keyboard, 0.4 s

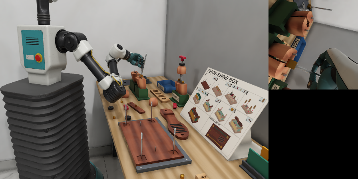R 65 335 1404, 83 52 -21, 20 7 98, 0, tips 18 36 106, 19 53 108, 7 45 62, -10 43 56, -22 42 51. Base. Camera 536, 0 33 94, 100 1 0

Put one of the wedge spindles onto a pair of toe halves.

> a4 f3 s1 i1 l2
